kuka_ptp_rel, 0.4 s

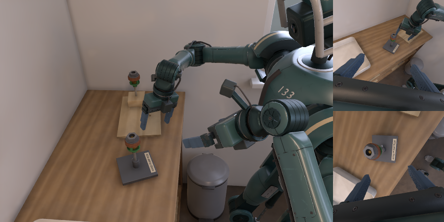R joints 76 33 -69 108 -111 101 125, 474 -112 244, 25 1 -97, -81 -55 -21, 90. L joints 63 69 -14 141 -77 82 19, 336 178 448, 54 -56 -63, -77 -64 -9, 110. Torso joints 447. Base. Camera 417 691 905, 2 -79 -61, -100 1 -4

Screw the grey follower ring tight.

R: PTP_REL {A1 4.60, A2 3.44, A3 -3.47, A4 17.96, A5 -1.52, A6 0.71, A7 14.65}
L: PTP_REL {A1 0.51, A2 -0.25, A3 -0.23, A4 -0.19, A5 0.05, A6 0.30, A7 0.12}
SET_torso({t1 -1.3})
